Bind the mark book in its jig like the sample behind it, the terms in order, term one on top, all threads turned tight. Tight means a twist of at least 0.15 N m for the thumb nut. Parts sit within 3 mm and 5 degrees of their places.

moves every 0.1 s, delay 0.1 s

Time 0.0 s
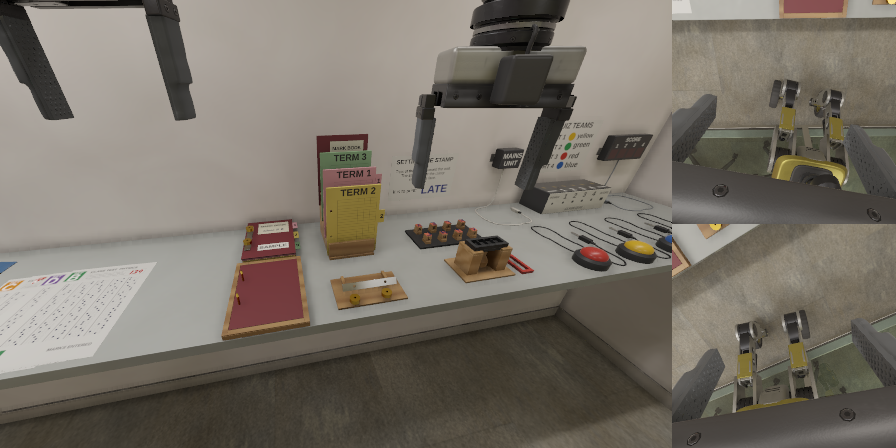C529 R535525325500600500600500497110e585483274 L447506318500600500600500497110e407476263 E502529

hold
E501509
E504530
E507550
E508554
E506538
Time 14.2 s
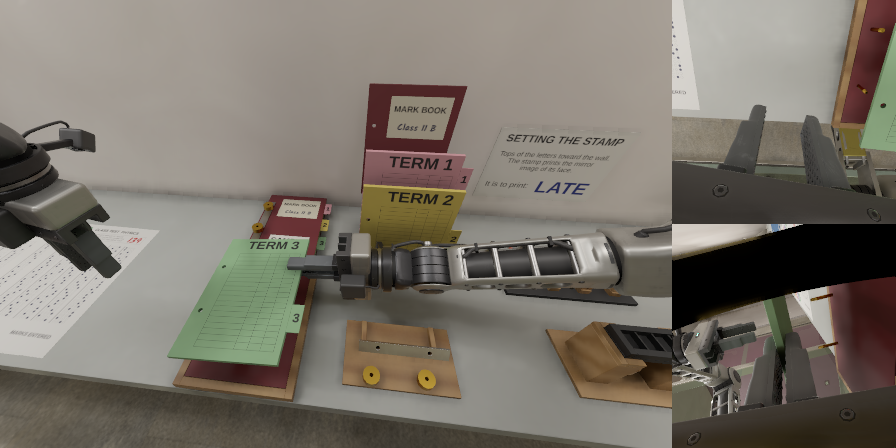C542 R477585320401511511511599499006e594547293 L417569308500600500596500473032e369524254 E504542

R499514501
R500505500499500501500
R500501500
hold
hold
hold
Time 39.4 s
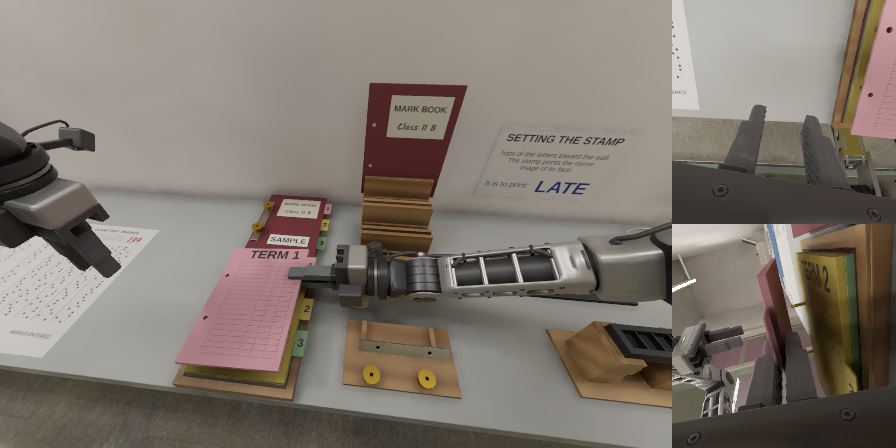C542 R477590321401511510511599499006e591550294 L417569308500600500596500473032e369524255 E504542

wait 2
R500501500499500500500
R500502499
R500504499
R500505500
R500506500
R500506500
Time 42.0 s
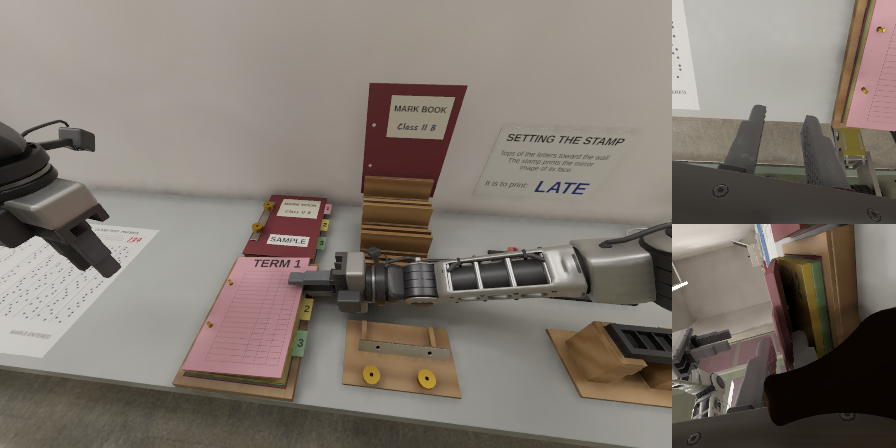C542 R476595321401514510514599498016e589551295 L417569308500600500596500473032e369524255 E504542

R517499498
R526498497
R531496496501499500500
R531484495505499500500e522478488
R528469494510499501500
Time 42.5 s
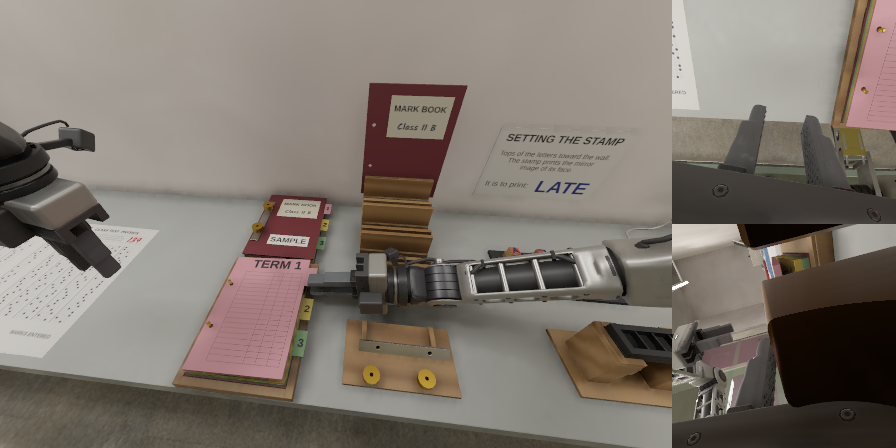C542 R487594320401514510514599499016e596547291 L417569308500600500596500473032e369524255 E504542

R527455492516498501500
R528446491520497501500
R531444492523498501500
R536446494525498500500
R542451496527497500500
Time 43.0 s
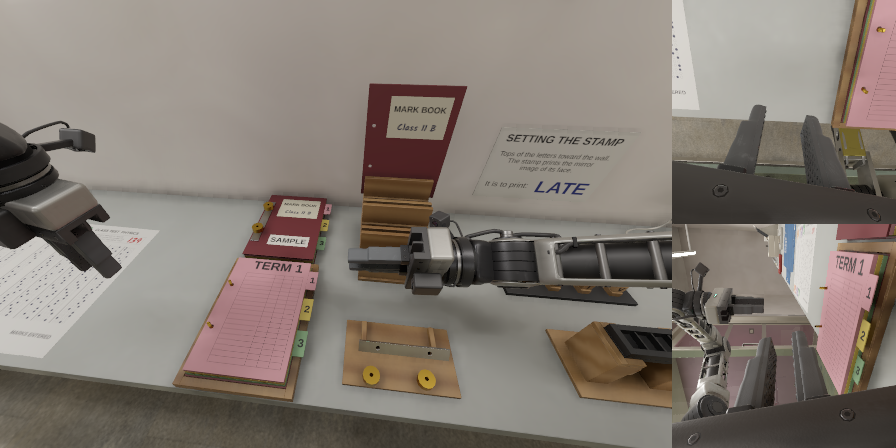C542 R505567315401509511512593535016e615528273 L417569308500600500596500473032e369524255 E504542

R547456498529497500500e524490452
R552462501530498500500e521504451
R556468504531499499500e516508455
R558471506532499499500
R558472509532498499500
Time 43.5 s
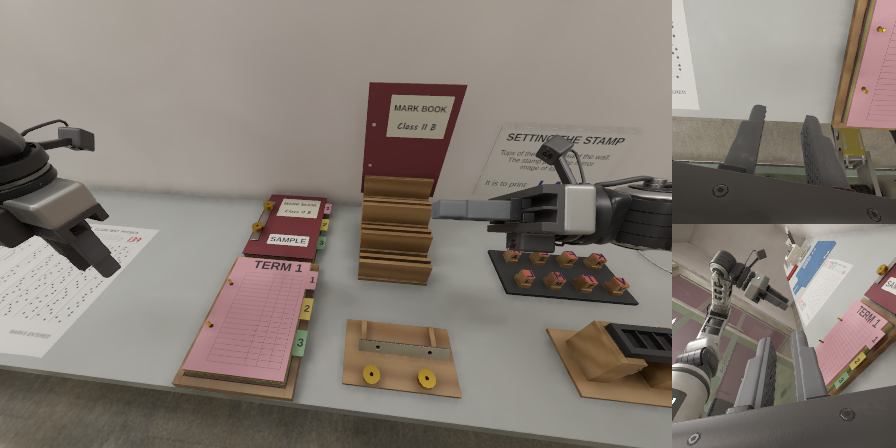C542 R530547315401504511511565576016e624526252 L417569308500600500596500473032e369524255 E504542

R552477520530498499500
R542483533528499499500
R525492545521499499500
R511500553514500499500
R502505556509500500500
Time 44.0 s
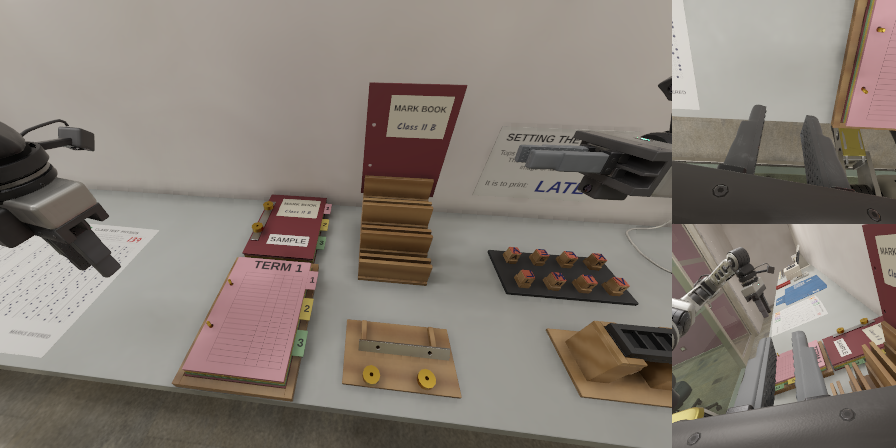C542 R554536328400501510509518598016e624526253 L417569308500600500596500473032e369524255 E504542

R498506556507500500500e473497554
R497507555507501499500
R497507551506501499500
R497506539504501500500
R497503525503501500500
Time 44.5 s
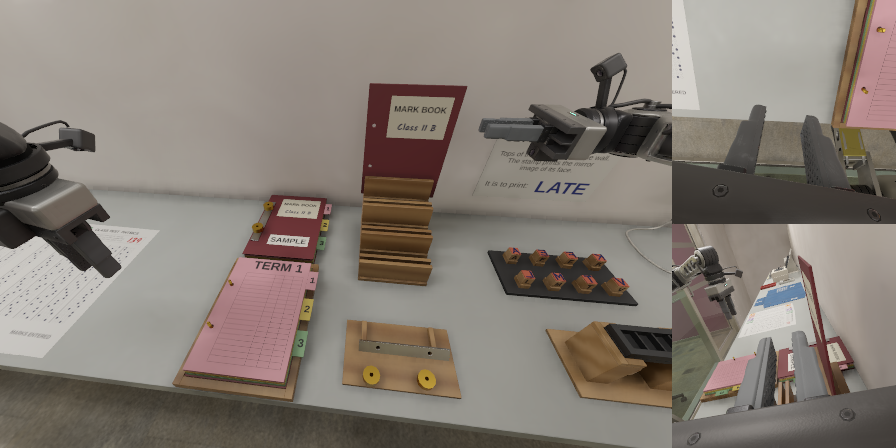C542 R554540357400501509509503600016e609527281 L417569308500600500596500473032e369524255 E504542

R498502512
hold
hold
hold
R494501502500500501512
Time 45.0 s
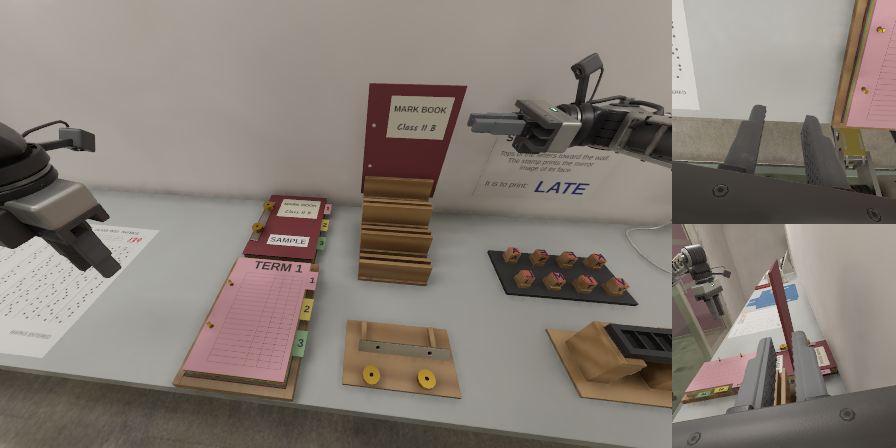C542 R553540364401501510510500599016e603529287 L417569308500600500596500473032e369524255 E504542

R487503502
R480504502
R479503503
R480503503
R484503502
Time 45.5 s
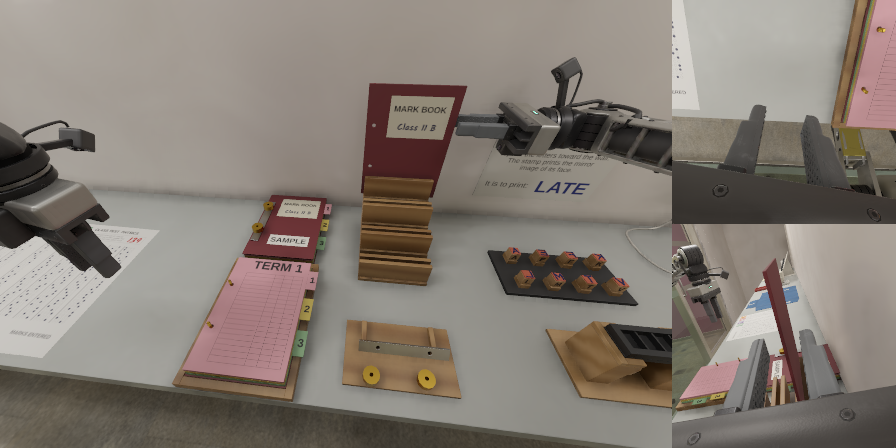C542 R545542365401500510510500599028e602529289 L417569308500600500596500473032e369524255 E504542

R491502501
hold
hold
hold
R500500500500499500472
hold
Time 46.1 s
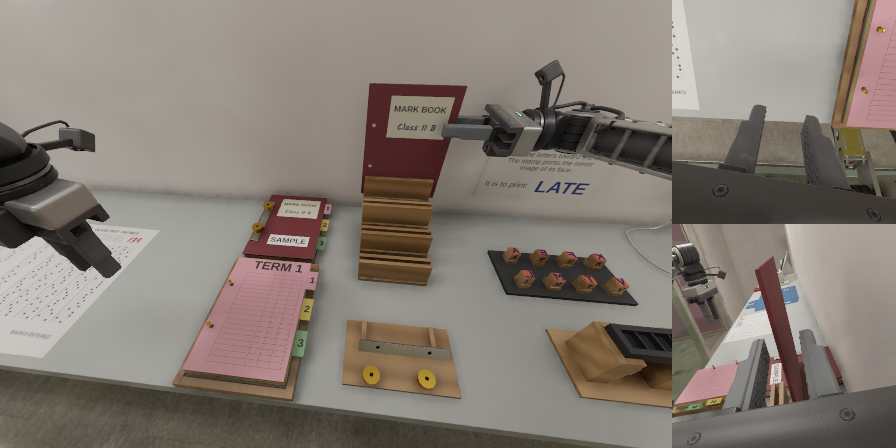C542 R542542365401500510510500599028e601529289 L417569308500600500596500473032e369524255 E504542

R500500500500500500500
hold
hold
hold
R500492500
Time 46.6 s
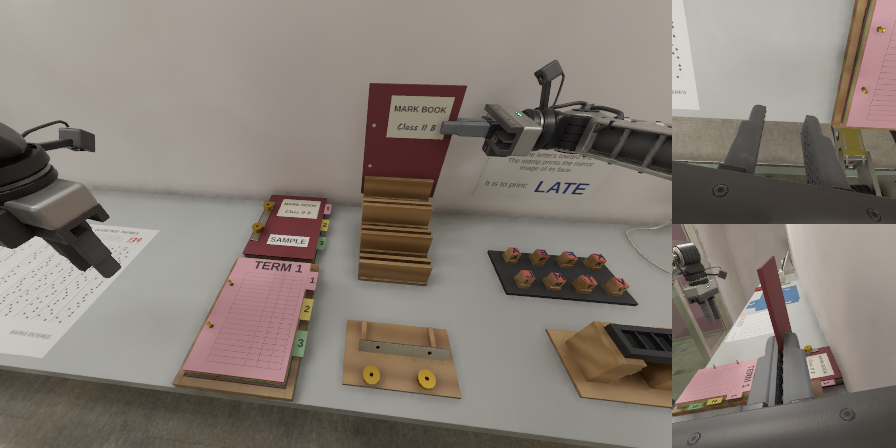C542 R542542365400500509509500600002e601529289 L417569308500600500596500473032e369524255 E504542

R500482500
R500468500
R500460500e499478498
R500465500e499481497
R499476500
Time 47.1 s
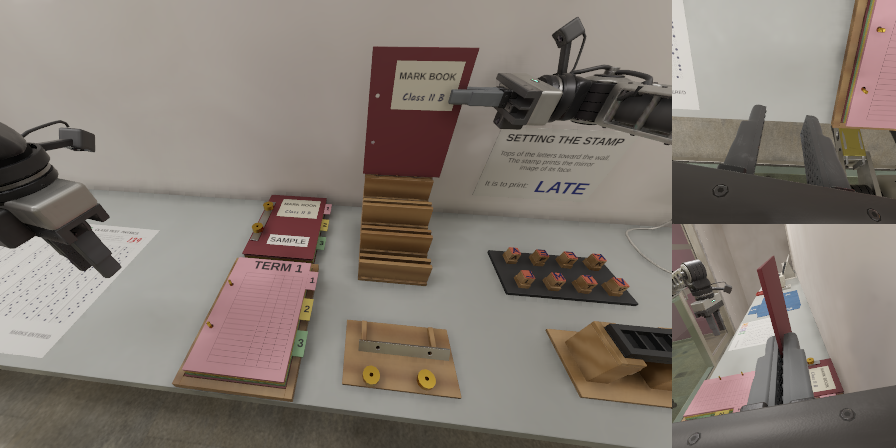C542 R542528365400500510510500600002e601523288 L417569308500600500596500473032e369524255 E504542

R500489500
R500496500
hold
hold
R497500492496500501500
R493500481491500501500
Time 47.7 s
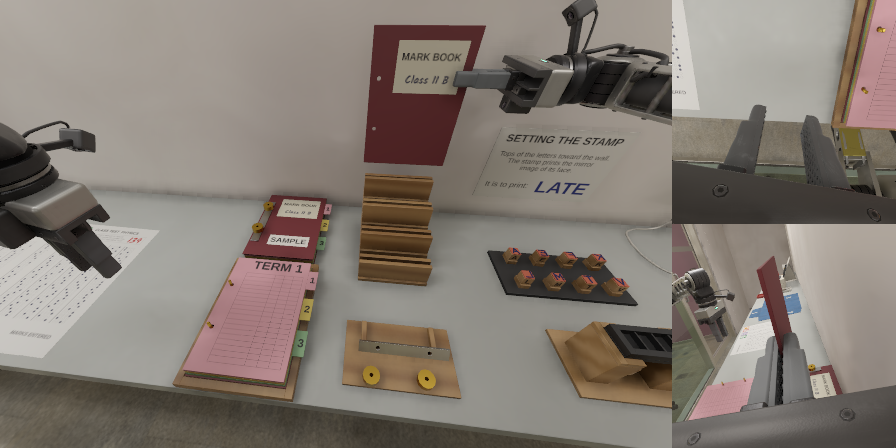C542 R541524365400500510510501600002e602520287 L417569307500600500596500473032e369524255 E504542

R488499467484500502500
R483498454478500502500
R480499444473500503500
R476500439469499503500e524492459
R471506440467499503500e517494466
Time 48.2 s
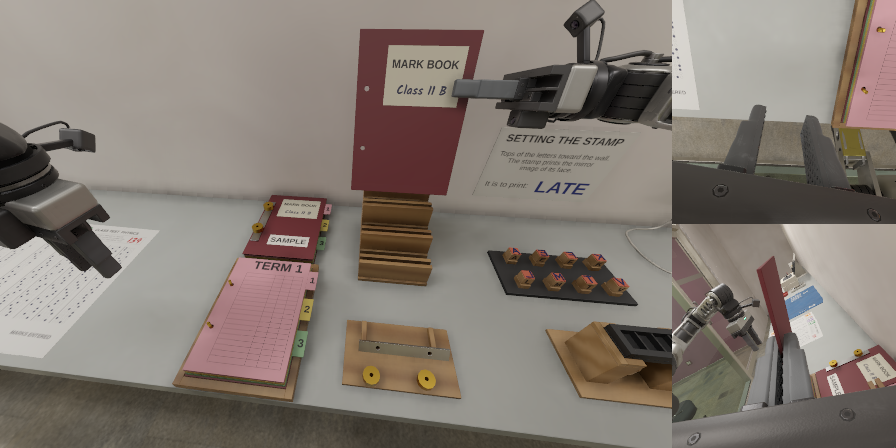C542 R533524342401500511510539591002e616516268 L417569308500600500596500473032e369524255 E504542

R466513445466500503500
R461525455467500502500
R457536466469500501500
R456545481472500501500
R456550493476501500500
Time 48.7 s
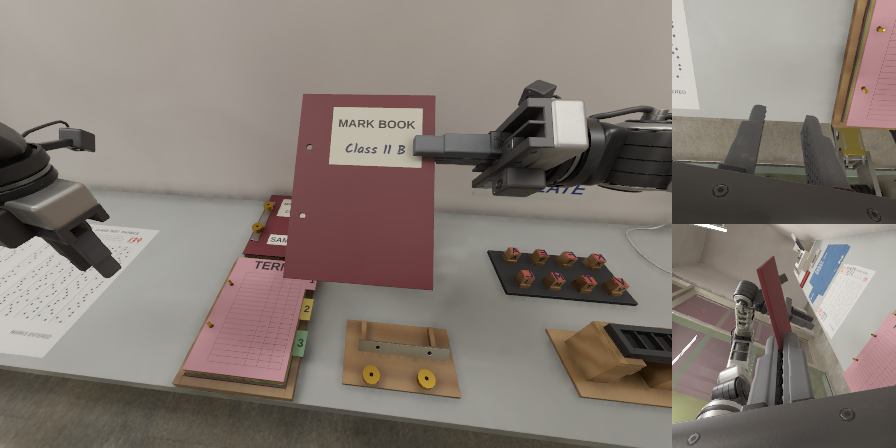C542 R512536318401502511508585552002e618518266 L417569308500600500596500473032e369524255 E504542

R457552500479501500500
R457553502480501500500
R457553504481501499500
R457553505482501499500
R463551505484501500500
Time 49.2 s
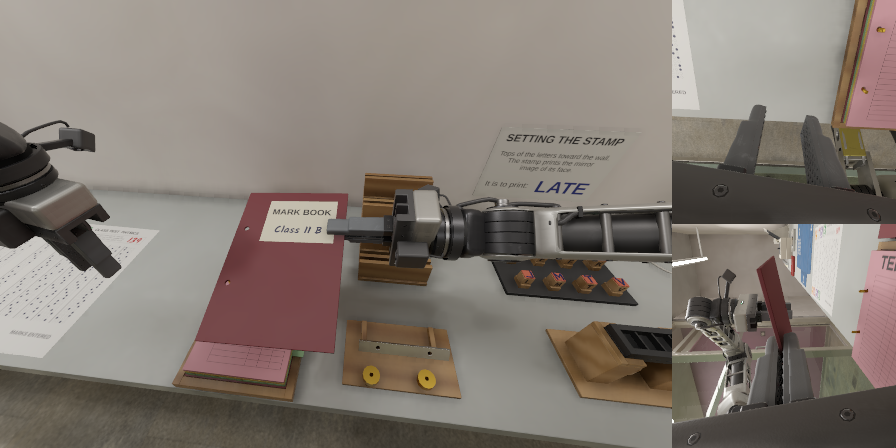C542 R491562317401507511509598518002e607531284 L417569308500600500596500473032e369524255 E504542

R470549505487501500500
R480543506493500500500
R489536506498500500500
R496526503
R499515501
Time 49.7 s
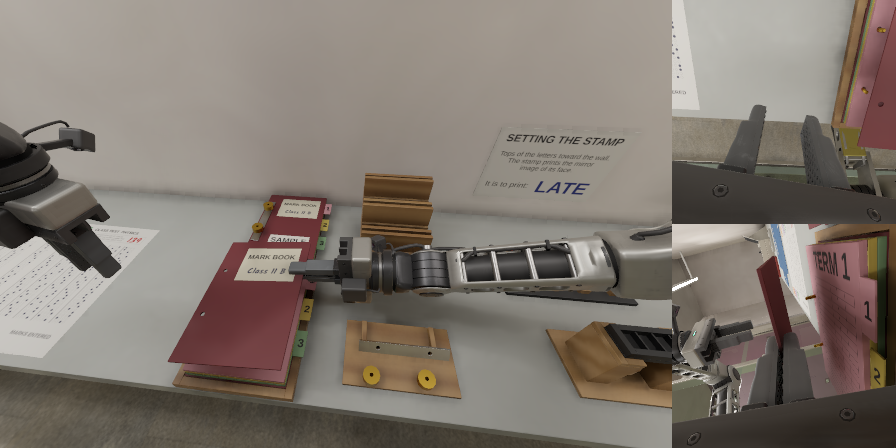C542 R477587320401510510510599499002e593549293 L417569308500600500596500473032e369524255 E504542

R500506501
R500502501
R500500500
hold
hold
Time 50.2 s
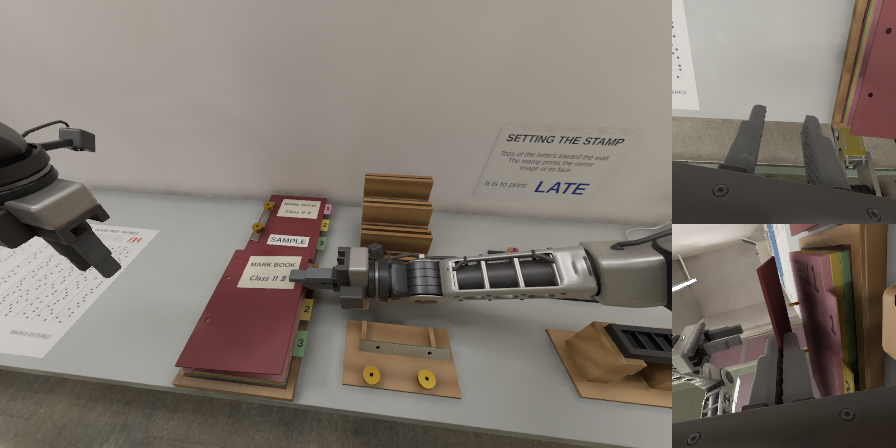C542 R477591320401510510510599499002e591551293 L417569308500600500596500473032e369524255 E504542

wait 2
R499500501
R499500501499501501500
R499501500
R500503500
R500505500
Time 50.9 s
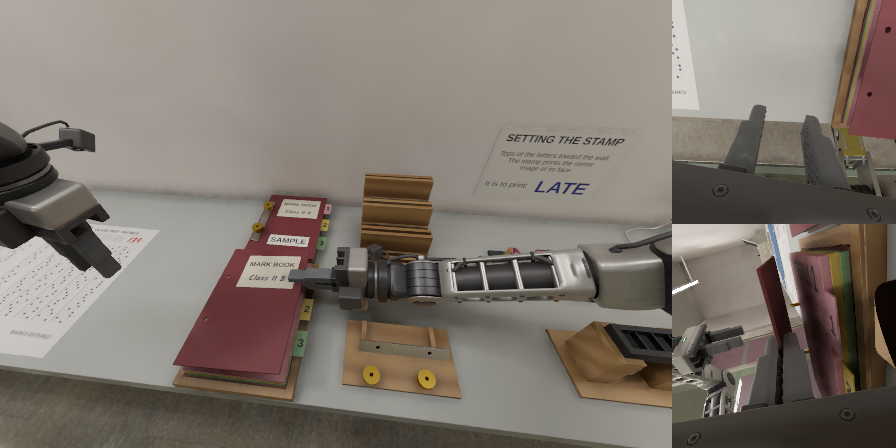C542 R477591320401510511510600498002e591552293 L417569308500600500596500473032e369524255 E504542

R500506499
R500505499
R500505500
R500505500
R500504501500500499500
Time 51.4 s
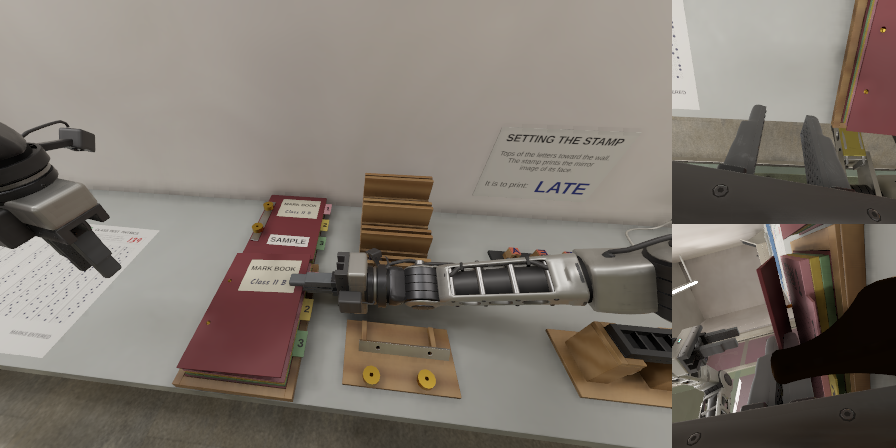C542 R477594320401510511510600498002e591554293 L417569308500600500596500473032e369524255 E504542

R499501501500500497500
R499500500500500497500
R500501499500500497500
hold
R500499500
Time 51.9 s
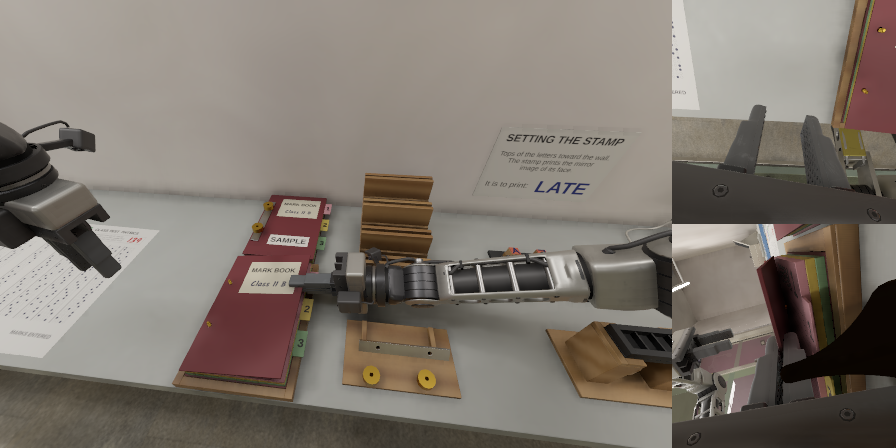C542 R477595320401514510514599498002e590552293 L417569308500600500596500473032e369524255 E504542

hold
hold
R500500500500500500511
hold
hold
hold
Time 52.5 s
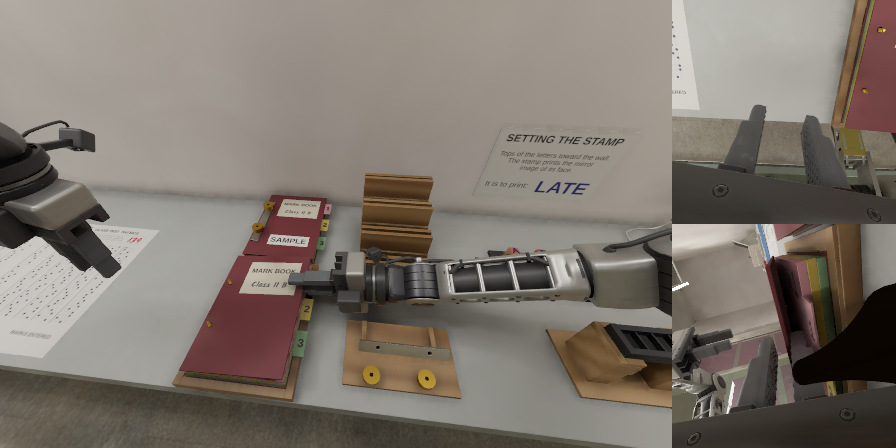C542 R476595320401514510514599498013e590552293 L417569308500600500596500473032e369524255 E504542

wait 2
R507500499 L500500500500500500485
R516499498 L501500500
R526498497 L507500499500497500500
R532496497 L516500497500493500500
R538486496502500501500 L531499494500486500500
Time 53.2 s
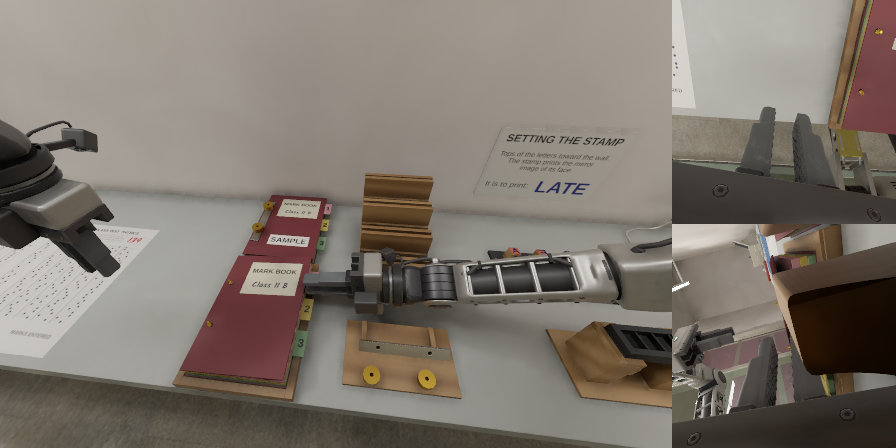C542 R485594319402514511514599499013e595550291 L419569307500600500597500476017e369524255 E504542

R542474494505499501500 L545499492500480500500
R544465492507498501500e531463475 L555499491500476500500
R546459492509498501500 L560500490500474500500
R547457494510498502500e531472459 L562501489500472500500e541458544
R549459495511498502500e530486451 L562502490499471500500e550460543
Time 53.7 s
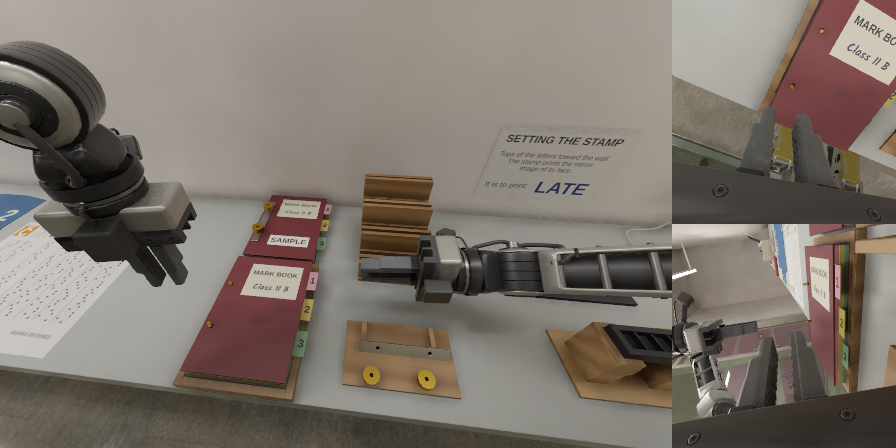C542 R509577316401511510512599511013e611534278 L446569303499600500599501517017e379508272 E504542

R551462497513499501500e527495448 L561503493497471501500e559466542
R553463498514499501500 L561506495496472503500e566474540
R554465500515499501500 L560509497494472504500e569483536
R555467502516498501500 L558511498492472505500e568493530
R556468503517498501500 L556513501491473505500e565503526
